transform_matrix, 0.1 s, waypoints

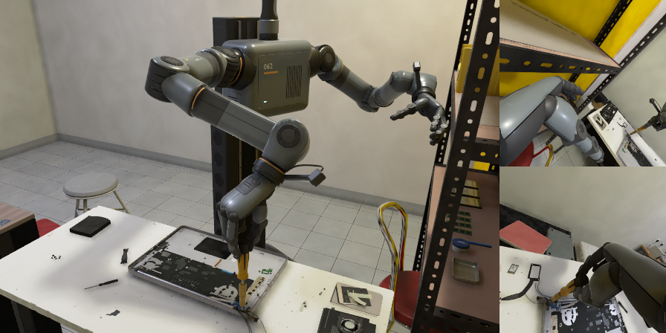R 581 -506 168, -1 -7 -100, -8 -99 7, 7, tips 16 29 123, 25 60 125, 6 45 63, -14 43 56. L 546 105 295, -5 -92 -38, -99 0 12, 96, tips 17 13 122, 29 -106 124, 6 -107 125, -18 -107 121. Camera 1070 -865 582, -73 57 -38, 61 79 1
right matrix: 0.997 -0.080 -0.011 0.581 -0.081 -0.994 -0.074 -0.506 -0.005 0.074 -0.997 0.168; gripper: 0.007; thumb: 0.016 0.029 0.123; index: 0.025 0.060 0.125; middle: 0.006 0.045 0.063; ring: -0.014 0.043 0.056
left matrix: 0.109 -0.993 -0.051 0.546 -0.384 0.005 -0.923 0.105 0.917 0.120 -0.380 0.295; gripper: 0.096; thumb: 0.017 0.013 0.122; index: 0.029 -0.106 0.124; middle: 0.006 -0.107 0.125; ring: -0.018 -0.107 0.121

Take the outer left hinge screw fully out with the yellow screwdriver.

right matrix: 1.000 0.007 -0.005 0.580 0.007 -0.997 -0.074 -0.506 -0.005 0.074 -0.997 0.163; gripper: 0.000; thumb: 0.021 0.047 0.118; index: 0.023 0.042 0.119; middle: 0.006 0.045 0.064; ring: -0.013 0.043 0.057
left matrix: 0.110 -0.993 -0.051 0.547 -0.385 0.005 -0.923 0.104 0.916 0.121 -0.381 0.295
